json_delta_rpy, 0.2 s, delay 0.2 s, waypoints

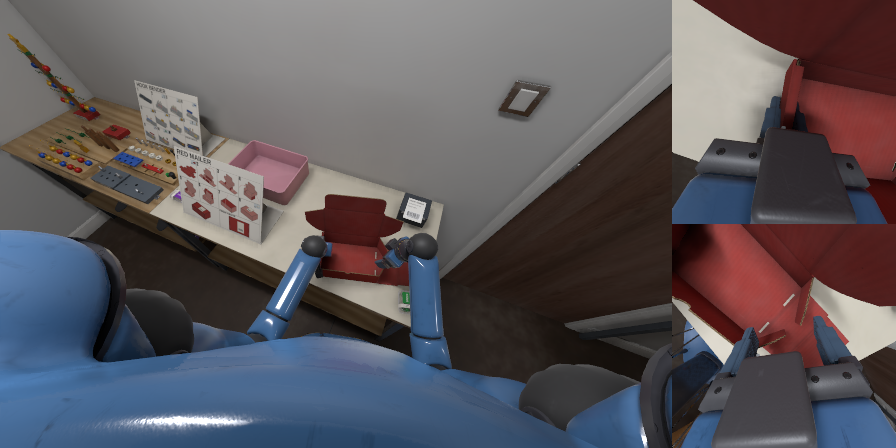R 462 -116 109, 28 25 -93, 82 -57 10, 80. L 488 131 26, 42 2 -91, 3 -100 0, 13. Base. Camera 97 12 849, 53 8 -84, 16 -99 0

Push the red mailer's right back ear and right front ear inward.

{"right": {"position": {"x": 6.3, "y": -39.5, "z": -20.0}, "rotation": {"roll": -3.5, "pitch": 8.0, "yaw": 32.6}, "grip": 1.00}, "left": {"position": {"x": 0.8, "y": -1.0, "z": -6.0}, "rotation": {"roll": 0.2, "pitch": -0.1, "yaw": 0.2}, "grip": 0.00}, "base": {"forward": 0.6, "left": 0.2, "turn_left": 0.0}}
